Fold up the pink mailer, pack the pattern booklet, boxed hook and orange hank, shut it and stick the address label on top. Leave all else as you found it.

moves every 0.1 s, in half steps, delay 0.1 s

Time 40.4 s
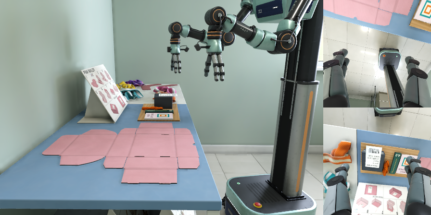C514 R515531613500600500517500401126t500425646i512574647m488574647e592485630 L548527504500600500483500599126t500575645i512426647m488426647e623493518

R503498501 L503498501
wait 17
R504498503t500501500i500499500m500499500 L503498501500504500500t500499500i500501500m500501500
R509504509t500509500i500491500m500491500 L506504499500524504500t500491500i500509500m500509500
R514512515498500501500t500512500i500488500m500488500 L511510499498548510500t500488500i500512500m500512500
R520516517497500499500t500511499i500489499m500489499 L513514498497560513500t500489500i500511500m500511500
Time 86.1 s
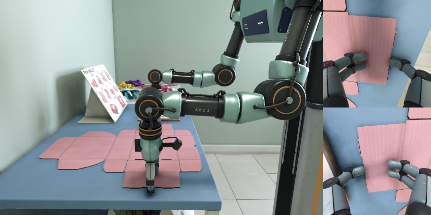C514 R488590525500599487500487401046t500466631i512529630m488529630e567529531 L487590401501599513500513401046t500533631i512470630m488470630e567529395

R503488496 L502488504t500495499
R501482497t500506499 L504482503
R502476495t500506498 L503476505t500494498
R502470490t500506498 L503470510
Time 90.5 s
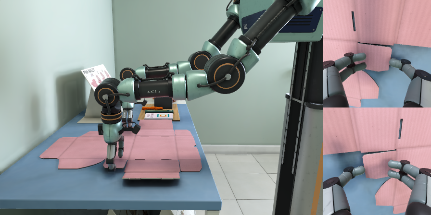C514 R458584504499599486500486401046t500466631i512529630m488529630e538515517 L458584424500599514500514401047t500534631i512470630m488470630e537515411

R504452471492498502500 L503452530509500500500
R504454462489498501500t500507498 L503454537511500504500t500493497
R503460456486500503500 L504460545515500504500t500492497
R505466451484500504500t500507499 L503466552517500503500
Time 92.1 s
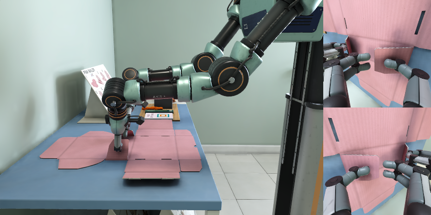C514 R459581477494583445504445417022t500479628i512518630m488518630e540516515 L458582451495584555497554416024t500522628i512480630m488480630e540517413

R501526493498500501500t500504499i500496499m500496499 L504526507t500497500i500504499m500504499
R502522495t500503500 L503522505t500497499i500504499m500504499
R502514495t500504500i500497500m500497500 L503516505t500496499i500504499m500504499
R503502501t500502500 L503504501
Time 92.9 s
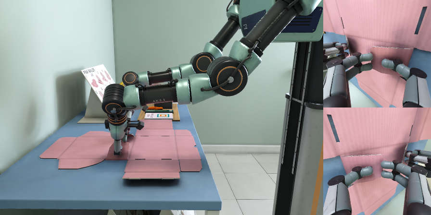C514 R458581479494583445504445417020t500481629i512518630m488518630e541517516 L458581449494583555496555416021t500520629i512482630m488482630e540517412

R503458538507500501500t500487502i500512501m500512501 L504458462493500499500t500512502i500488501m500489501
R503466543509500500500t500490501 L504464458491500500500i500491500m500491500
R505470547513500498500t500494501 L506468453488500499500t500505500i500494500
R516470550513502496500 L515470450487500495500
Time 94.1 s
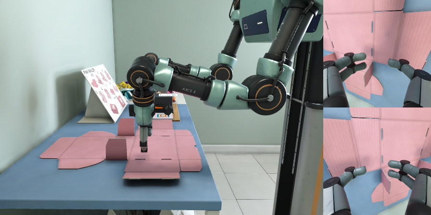C514 R485570504499595468500468405044t500469629i512530631m488530631e561528522 L485570424500595532500532405043t500531630i512470631m488470630e561528405

R607516523511498499500 L607514476490500498500
R604522520510500497500 L604522480490500498500
R596536513511500499500 L597536488489500501500
R583550506511500499500 L582550495489502501500
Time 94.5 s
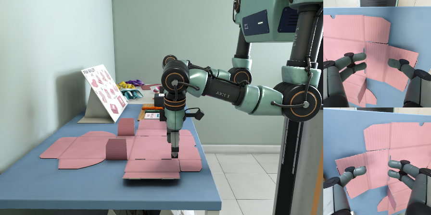C514 R509575509499597476500476403044t500469629i512530631m488530631e587532522 L508575419500597524500524403043t500531630i512470631m488470630e587532404

R557558498509500500500 L559558502490502498500
R535554498506500499500 L535554503493500499500
R514532497 L514532502
R504510500502500499500
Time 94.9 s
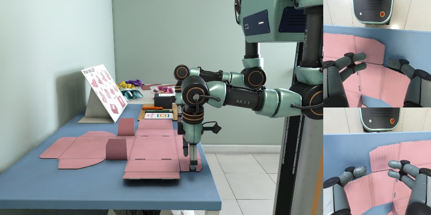C514 R517585509500598480500480402044t500469629i512530631m488530631e597532518 L517585419500598519500519402043t500531630i512470631m488470630e596532407

hold
R502498499 L503498501
R502504499 L502504504
R501520497 L503520510
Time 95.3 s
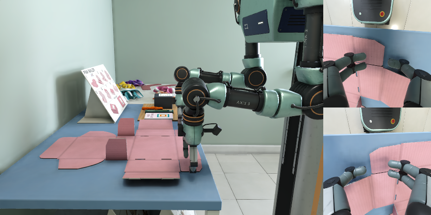C514 R517586509500598480500480402044t500469629i512530631m488530631e596532518 L517586419500598519500519402043t500531630i512470631m488470630e596532408

R503530496 L502530513
R502524495 L501524511
R502512495 L502512508
R501504488 L501504511
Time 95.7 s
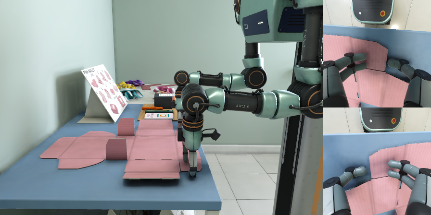C514 R517590508500598481500481402043t500469628i512530631m488530631e597532517 L517590421500598519500519402043t500530629i512470631m488470630e596532410

R501504484 L503504514
R501504484t500500502 L501502515
R503502487 L502502513
R503500492 L503500510t500500501
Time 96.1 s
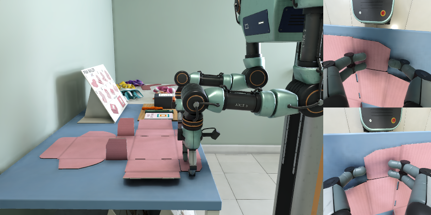C514 R517590506500598482500482402044t500468629i512530631m488530631e596531515 L517590423500598518500518402044t500532629i512470631m488470630e596531413

R503498492 L502496508502500499500
R502494495 L503492505t500497501
R502486495t500503501 L503486505
R504478494496500500500t500504500 L503478505504500500500t500495499
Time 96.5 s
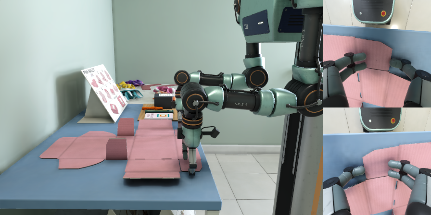C514 R517589505500598481500481402047t500466631i512530631m488530631e596531514 L517589424500598518500518402047t500535631i512470631m488470630e596531414

R503468492494500501500t500505499 L502468508506500499500t500494499
R503460487489500501500t500506498 L501458511511500499500t500493498
R502454481482500500500t500507498 L502454517516500501500t500492498
R503450474478500500500t500508497 L502450526522502500500t500492497
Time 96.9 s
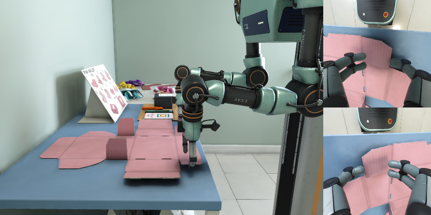C514 R517581504500597475500475403048t500465631i512530631m488530631e596531515 L517581425500597524500524403047t500534631i512470631m488470630e596532412

R501450466475500499500t500509497 L502452535527502500500t500491497
R502456459473500500500t500509497 L503456541527500500500
R501464453471500501500t500508499 L502464546527500500500t500493499
R501472448471500501500 L502470553528500497500
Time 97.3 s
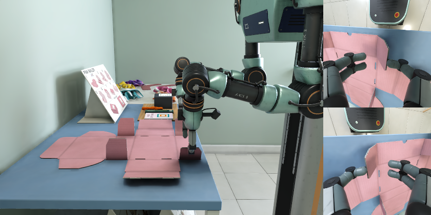C514 R517573498499592462500462408041t500472627i512530631m488530631e596532517 L517573431500592538500538408040t500527627i512470631m488470630e595532409

R501478448473498500500t500503502i500495500m500495500 L501478551526500498500t500497502i500505500m500505500
R502486450473500500500t500500503 L502486548527500500500t500500502
R502496454473500500500t500500502i500495500m500495500 L502496544527500500500t500499502i500505500m500505500
R502508459475500499500t500500501i500495500m500495500 L503508541524500499500i500505500m500505500
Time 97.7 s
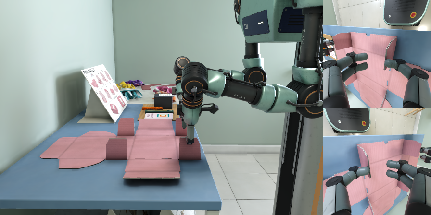C514 R517569486500583444500444417032t500476628i512525631m488525631e596531516 L517569443501583556500556417032t500524628i512475631m488475630e595532411

R502518463479500499500t500501501i500495500m500495500 L503518537521500501500t500499501i500505500m500505500
R502530468482500500500t500497501i500498500m500498500 L503530534518500500500t500502501i500505500m500505500
R502536472485500501500t500500499i500499499m500499499 L502538526516500501500t500500499i500501499m500501499
R502542481487500502500t500503499i500497499m500497499 L503542519513500500500t500497499i500503499m500502499
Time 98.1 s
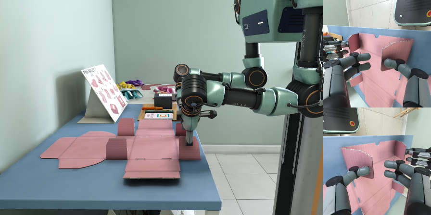C514 R517573480500575434500434425029t500476629i512522631m488522631e596531516 L517573449501576565500565424027t500524629i512480631m488480630e596532412

R503540487489500501500t500504499 L502542513509500500500t500496499i500503499m500503499
R503536492t500504499i500496499m500496499 L502536508t500496499
R501530493t500503499i500496499m500496499 L502528508t500497499i500503499m500504499
R501522493t500503500i500496499m500496499 L502522508t500497500i500504499m500504499
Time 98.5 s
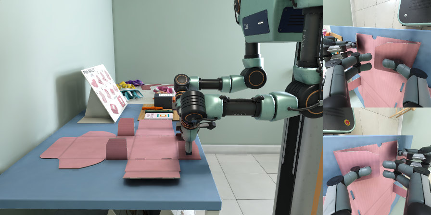C514 R517581477500571430500430429021t500481627i512518629m488518630e596532517 L517581452501572569500569428019t500519627i512482630m488482629e595532411

R501514493t500503500i500496499m500496499 L503514505t500497500i500504499m500504499
R502510495t500504499i500496499m500496499 L502510504t500496499i500504499m500504499
R504504498t500502500 L502502499
R503490505500500500500t500498502i500501501m500501501 L501488493t500502502i500499501m500499501
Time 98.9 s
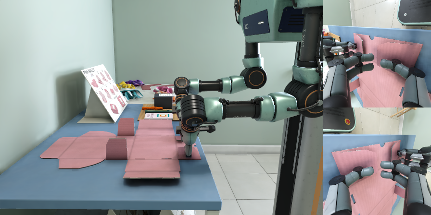C514 R517584477500572431500431428011t500486626i512514628m488514628e596531516 L517584452501573569500569427010t500514626i512487628m488487628e595532412

R502476513t500494503i500506502m500506502 L501472484500500500500t500508503i500492502m500492502
R502464521502500499500t500492503i500508502m500508502 L503462474498500501500t500516503i500483502m500483502
R503464528504500500500t500492502i500508501m500508501 L503462470496500500500t500517502
R503466534505500502500t500485503i500512501m500512501 L502464463494500501500t500514502
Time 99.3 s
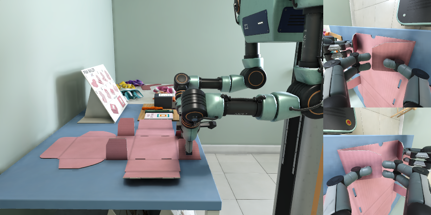C514 R517578481500573432500432427025t500479629i512520630m488520630e597532519 L517578448500574568500568426036t500528629i512474631m488474630e596532408

R503470537507500501500t500489501 L500468460491500500500t500502500i500499500m500499500
R501474538508500498500t500494501 L502472459490498498500t500497500i500501500m500501500
R497474535507502496500t500500499i500502500m500502500 L499472462492492493500
R489474528505510491500t500496503i500509507m500509507 L499474467494484487500
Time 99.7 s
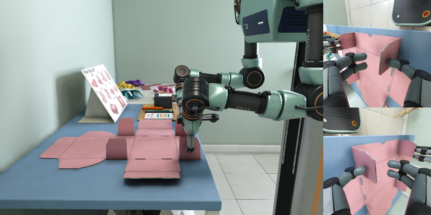C514 R517573488500577436499436423043t500469630i512529631m488529631e596532526 L517572439500578563503563422040t500530629i512472631m488472630e596532400

R483472520502516486500t500492509i500511511m500511511 L497476472494478483500
R478472513498520483500t500491511 L497476475495474480500
R474472511497524481500t500494507i500505505m500504505 L495476476497472479500
R473472509499524480500t500498503m500501502 L497476475497472479500
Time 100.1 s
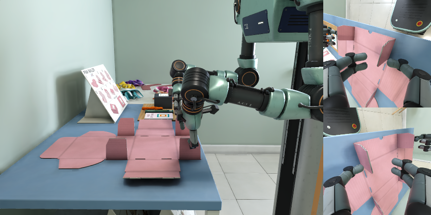C514 R512567492500577436481437425064t500460641i512541642m488540642e591532530 L516567434500580560525558422039t500529630i512472631m488472630e594531394

R477474507498520483500t500499501 L498478479496478482500
R488484504500512491500 L501488488497488490500
R499494503t500500499
Rt500500499 L503498501
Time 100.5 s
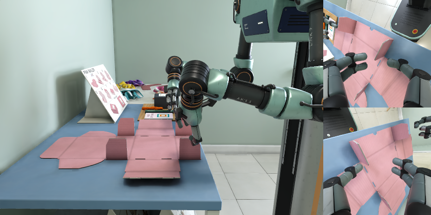C514 R509564493500577436469439427065t500459642i512542642m488541642e588532531 L515565431501581558537554425039t500529630i512472631m488472630e593531391

Rt500499500
R494498496497506495500 L502498499499490494500
R474496488496520482500 L502494495497468479500t500494498i500505499m500505499
R455492482495532471500 L503490492495448467500t500498500i500501500m500501500
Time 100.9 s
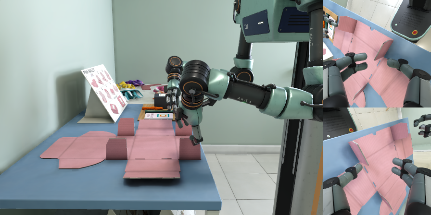C514 R508564492500576435465439429066t500458642i512542642m488541643e587532531 L515565431500581558543553426039t500529630i512472631m488472630e593531391

R447490479495538467500 L502490490494438461500t500493497i500506498m500506498
R447490479496538464500 L502490490493436459500t500501501i500501501m500501501
R449490478496538464500 L502488490493436459500t500499500i500503500m500502500
R450494476495538467500 L502488490496436460500t500502502i500499501m500499501
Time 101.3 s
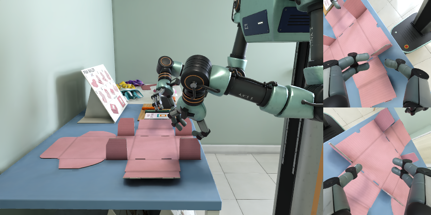C514 R497562488501574432435449444067t500458642i512542642m488541643e577532528 L515563429499584554582532452031t500524628i512476630m488476630e593531390

R454504469495538467500 L502490490496436460500t500501501
R459516462495536467500 L503490492494436461500
R465530452496532469500 L505494497494436461500
R468538449496532469500 L509498505497436462500
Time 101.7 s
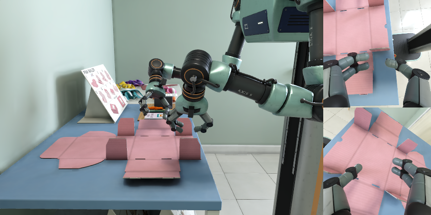C514 R488564481501571429412466465067t500458642i512542642m488541643e568530523 L515561427499586550600505493032t500525630i512476631m488476630e592531390

R471540445495530471500 L510502511499436462500
R472540449496528473500 L512502514499434462500
R479542457497522479500 L512504516497434463500
R487542469497516486500 L513504518497434463500
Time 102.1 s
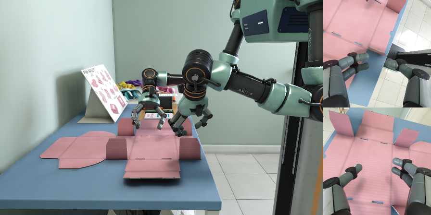C514 R481573470501568427402485485067t500458642i512542642m488541643e561527516 L517561429500587549590479538032t500525630i512476631m488476630e594531394

R495542480499508494500 L513504518497434463500
R498538487 L512504516498434465500
R502538490 L512506516498434465500
R503534492 L512506516498436465500
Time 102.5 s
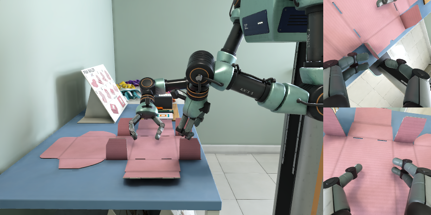C514 R480582466500568426401490490067t500458642i512542642m488541643e558526514 L519563432499588548555461574032t500525630i512476631m488476630e596532401

R502526495 L511506517498436465500
R502520499 L510510515499442467500
R501516502 L509522513499456476500
R503520501t500501500 L505528511499472485500
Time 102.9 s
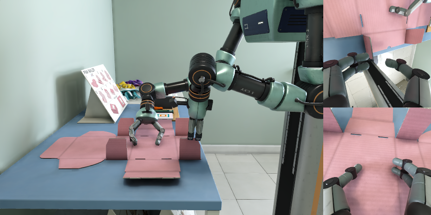C514 R480586465501567426401490490067t500457641i512542642m488541643e556525513 L521565435500588547509453588032t500525630i512476631m488476630e598531408

hold
L498506501
hold
R504518503t500502501
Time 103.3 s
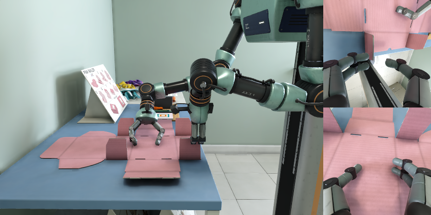C514 R480586464501567426401490490067t500457641i512542642m488541642e555524514 L522568436500588547500453588032t500525630i512476631m488476630e600531410

hold
Rm500501501
Rt500503502 L496498500
hold
L496500500
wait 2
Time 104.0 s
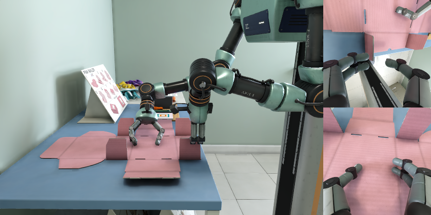C514 R480586465501567426401491490067t500458642i512542642m488541643e555524514 L521568436500588547500453588032t500525630i512476631m488476630e599531410

L499518498t500498500i500502500m500501500
L499536498497500499500t500497499
L501544497t500497500i500503500m500503500
Rt500503500 L499538498t500497499i500502499m500502499
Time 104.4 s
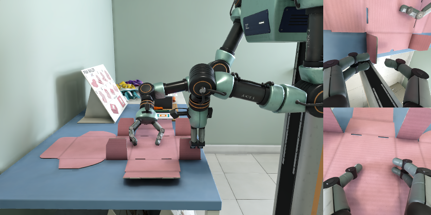C514 R480586465502567426401491489067t500458642i512542642m488541643e554524514 L522573436500589546500454589029t500523629i512477630m488477630e600531410

L499532498498498501500t500499500i500501500m500502500
L498528501t500498499i500502499m500502499
L498518501t500502500i500500501m500499500
Lt500501501m500500501
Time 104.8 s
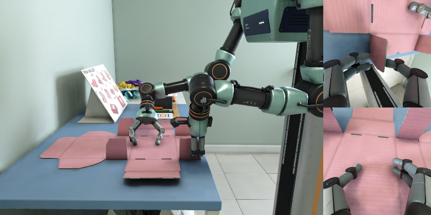C514 R480586465501567426401490490067t500458641i512542642m488541643e555524514 L522580436500589545500455589025t500521629i512479630m488479630e601531410

Lt500501501
Lt500496501i500504500m500503501
Lt500495500i500505500m500505500
Lt500495500i500505500m500505500
Lt500497500i500505500m500505500
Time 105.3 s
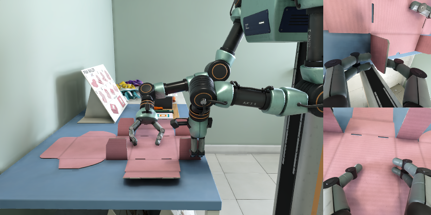C514 R480586465501567426401490490067t500458641i512542642m488541643e555524514 L522580436500589545500455589021t500520630i512481631m488481631e601531410

Lt500497500i500505500m500505500
Lt500497500i500505500m500505500
Lt500497500i500505500m500505500
Rt500504501m500499500 Lt500496500i500505500m500505500
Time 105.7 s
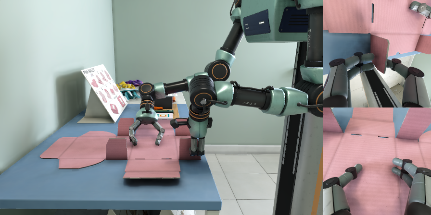C514 R480586465501567426401490490067t500458641i512542642m488541643e555524514 L522580436500589545500455589010t500515630i512488631m488487631e601531410

Lt500496500i500505500m500505500
Lt500496500i500505500m500505500
Li500501500m500505500
Lt500497497i500503498m500502498
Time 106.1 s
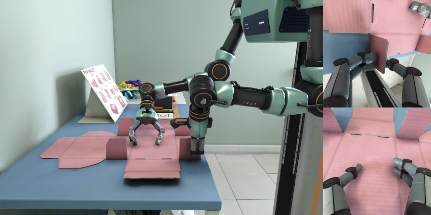C514 R480586465501567426401491490067t500458642i512542642m488541643e555524514 L522580436500589545500455589003t500512631i512492632m488492631e601531410

Lt500494495i500505496m500505496
Lt500491493i500507495m500507495
L496498502t500492494
L484488504t500491495m500508496
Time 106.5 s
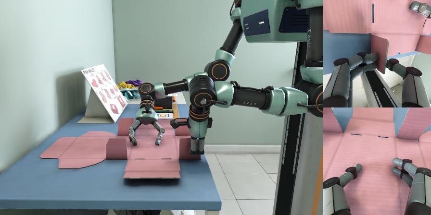C514 R480586465502567426401491489067t500458642i512542642m488541642e555524514 L522580436500589545500455589002t500511629i512492630m488492631e601531410

L471478505499500498500i500508497
L458476505i500508496
L453480505498500501500
Rt500502500 L449484505
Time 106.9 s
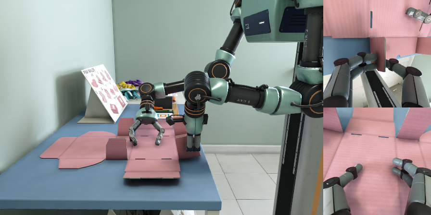C514 R480586465501567426401490490065t500460642i512542642m488542642e554524514 L517576436501590544499456590001t500511631i512492631m488493630e594532412

L449488505498500501500
L448494503498500501500t500490492m500506498
Rt500499501m500498501 L446502504
Rt500498501 L449510505498500501500i500507497m500504500
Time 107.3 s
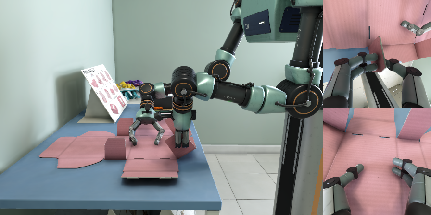C514 R480586465501567426401490490064t500461641i512542642m488542642e555524514 L509574436501591542500458591001t500512631i512493630m488494628e586532412

L449516505
Rt500497501 L453522505498500501500
Rm500498500 L460526504498498501500
Rt500497501 L473524504
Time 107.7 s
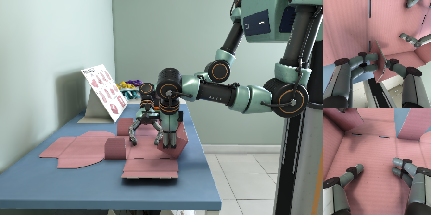C514 R480586465500567426401490490064t500460641i512542642m488541643e555524514 L500577437501591541500459591001t500512631i512494630m488494627e577531413

L481522503t500489492i500506497m500503502
Rt500497501 L490520503
Rt500497502 L496518502
Rt500496502
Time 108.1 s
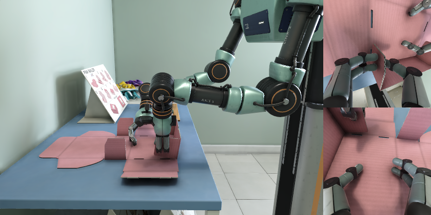C514 R479586465501567426401490490065t500459641i512542642m488540642e555524514 L495580437501591540500460591001t500512630i512494630m488493628e574531413

hold
L504510503500500500500
hold
Rt500496501m500500501
